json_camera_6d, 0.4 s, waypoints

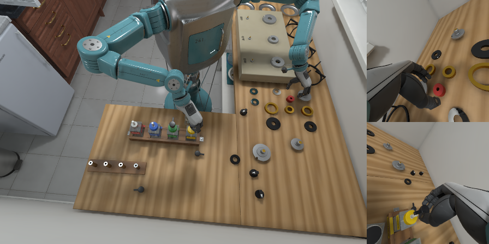R 41 11 765, 0 43 90, 58 74 -35, 19, tips 15 29 124, 24 63 125, 6 64 125. L 611 -170 987, -1 43 90, -74 -61 28, 54, tips 15 -12 125, 24 -82 126, 7 -81 125. Base. Camera 893, 1 -43 -90
{"right": {"position": [0.041, 0.011, 0.765], "rotation": [0.816, -0.521, 0.252, 0.578, 0.737, -0.349], "gripper": 0.019, "thumb": [0.015, 0.029, 0.124], "index": [0.024, 0.063, 0.125], "middle": [0.006, 0.064, 0.125]}, "left": {"position": [0.611, -0.170, 0.987], "rotation": [-0.675, 0.665, -0.321, -0.738, -0.611, 0.285], "gripper": 0.054, "thumb": [0.015, -0.012, 0.125], "index": [0.024, -0.082, 0.126], "middle": [0.007, -0.081, 0.125]}, "base": [0.000, 0.000, 0.000]}

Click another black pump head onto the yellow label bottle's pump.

{"right": {"position": [0.041, 0.012, 0.787], "rotation": [0.821, -0.514, 0.249, 0.571, 0.742, -0.351], "gripper": 0.004, "thumb": [0.016, 0.045, 0.119], "index": [0.022, 0.054, 0.122], "middle": [0.006, 0.056, 0.122]}, "left": {"position": [0.611, -0.170, 0.987], "rotation": [-0.675, 0.665, -0.321, -0.738, -0.612, 0.285], "gripper": 0.055, "thumb": [0.016, -0.012, 0.125], "index": [0.024, -0.082, 0.126], "middle": [0.006, -0.081, 0.126]}, "base": [0.000, 0.000, 0.000]}
